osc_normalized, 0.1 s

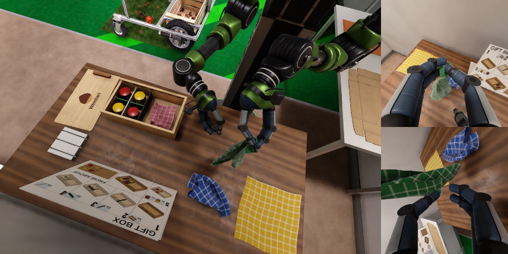R 496 -153 243, 46 59 -67, -27 -62 -73, 18, tips 0 -18 145, 12 17 147, -12 17 147. L 564 -55 396, 77 31 -56, 37 -93 0, 0, tips 0 3 146, 12 -4 146, -12 -6 147. Base. Camera 776 -191 813, -41 -8 -91, -34 94 7

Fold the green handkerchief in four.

[0.020, -0.003, -0.001, 0.065, 0.088, -0.014, 0.71, 0.000, 0.000, 0.000, 0.000, 0.000, 0.000, 0.000, 0.000, 0.000, 0.000, 0.000, 0.000, 0.000, 0.000, 0.000, 1.00, 0.000, 0.000, 0.000, 0.000, 0.000, 0.000, 0.000, 0.000, 0.000, 0.000, 0.000, 0.000]
